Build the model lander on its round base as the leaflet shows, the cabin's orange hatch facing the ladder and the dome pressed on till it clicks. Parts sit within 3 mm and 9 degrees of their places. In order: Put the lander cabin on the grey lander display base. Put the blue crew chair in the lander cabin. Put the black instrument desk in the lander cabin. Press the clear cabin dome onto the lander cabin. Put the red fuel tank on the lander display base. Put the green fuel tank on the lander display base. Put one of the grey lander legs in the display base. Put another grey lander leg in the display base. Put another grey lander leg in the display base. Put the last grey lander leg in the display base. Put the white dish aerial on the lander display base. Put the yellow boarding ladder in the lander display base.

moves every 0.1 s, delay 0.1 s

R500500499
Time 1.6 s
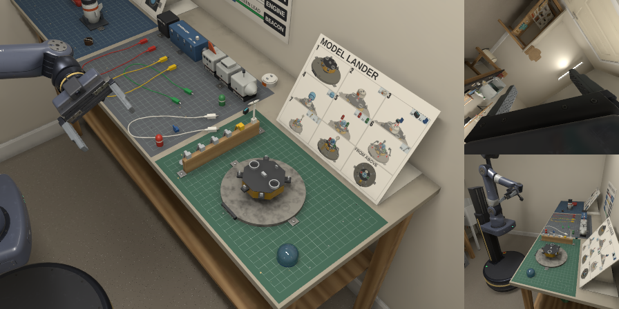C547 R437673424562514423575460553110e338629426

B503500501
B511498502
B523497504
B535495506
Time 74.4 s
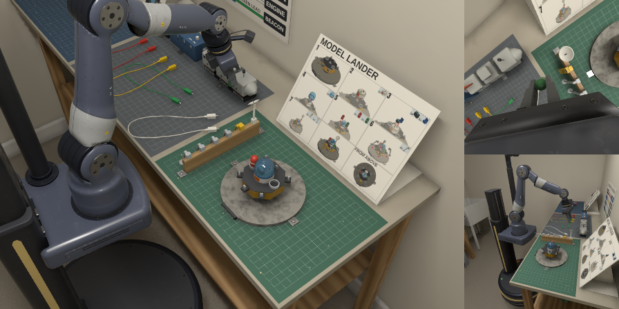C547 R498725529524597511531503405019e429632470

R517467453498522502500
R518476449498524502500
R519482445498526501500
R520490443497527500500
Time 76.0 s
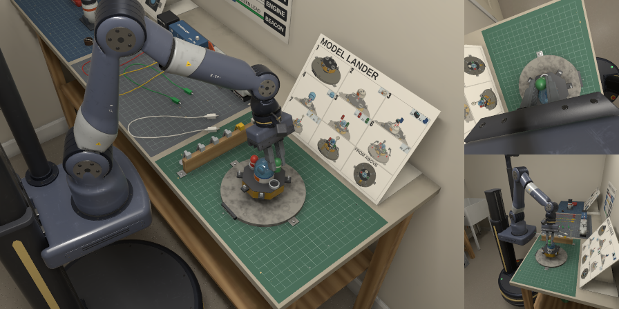C547 R526740456521594474422500438019e446636459

R499527500
R499513500
hold
hold
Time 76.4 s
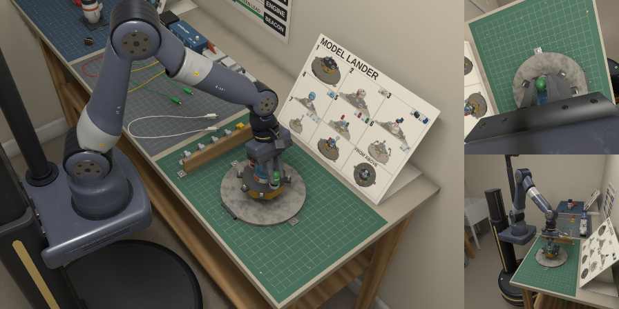C547 R526748456521594475422501438019e450638460

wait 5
R499500500
hold
hold
R500499500
hold
hold
hold
R499501500
R499502500499500499500
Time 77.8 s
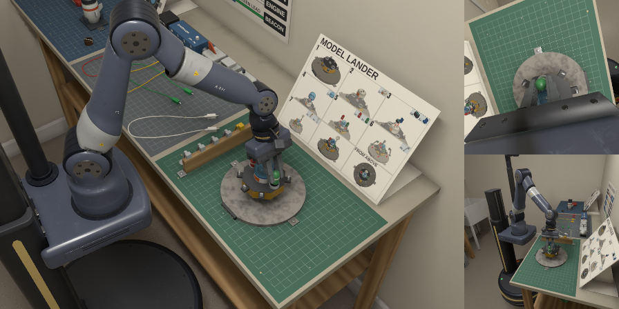C547 R526748456521594475422501438019e450638460

R499503500
R499504500
R499506500
R499506500
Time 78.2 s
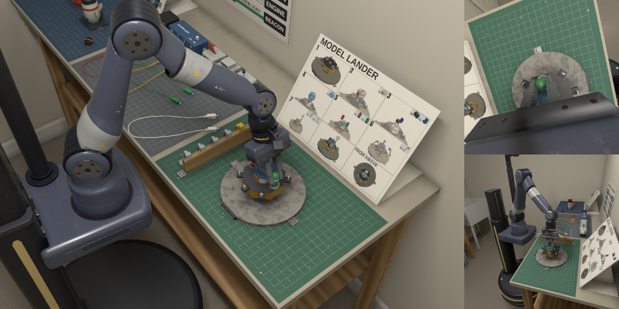C547 R525750456522594474422501438019e451639460

R500507500
R500506500
R500505500
R499507500
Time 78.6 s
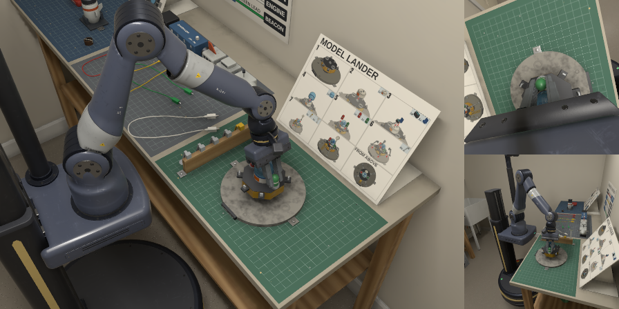C547 R525751456522594473422501438019e452639460

R500500500500500500500
hold
hold
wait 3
R500500500501500500510
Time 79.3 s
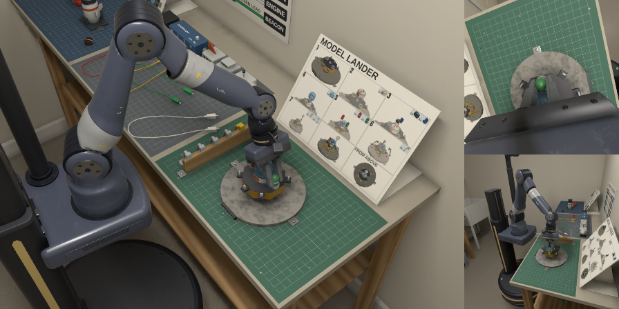C547 R525751456522594473422500438019e452639460

R500500500501500500509
hold
hold
R499498500
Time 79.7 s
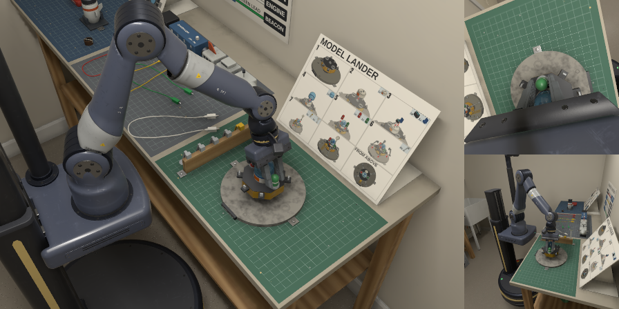C547 R526752456522594474422501438028e452639460

R497490503
R495480505
R493471507
R492467509
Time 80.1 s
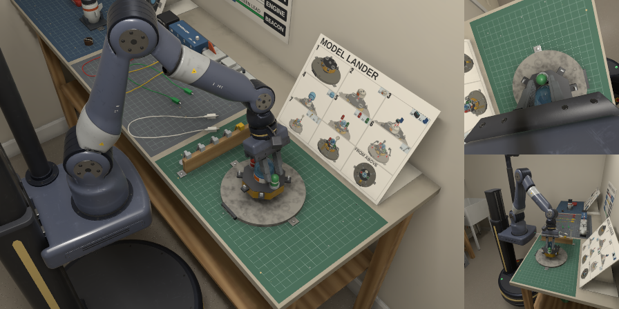C547 R524744458522594474422501437028e446637460

R491462514
R488461519
R481474530
R474488542500500501497
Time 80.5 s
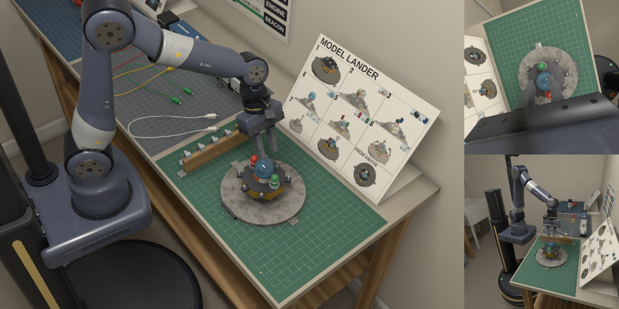C547 R518730467522594474422501438028e435633460

R470497550
R471503549
R472509548500501500500
R472515547
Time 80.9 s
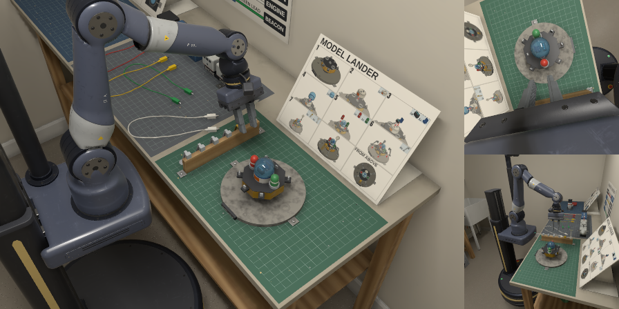C547 R504730488522594473422501438025e431632465

R473523544
R475530540
R481536532
R487536521500500501500
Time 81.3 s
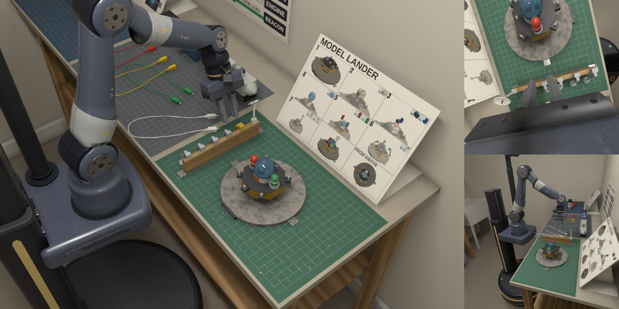C547 R494742505522594473422500438025e434635475

R495533509
R501527499
R504522493
R504518493
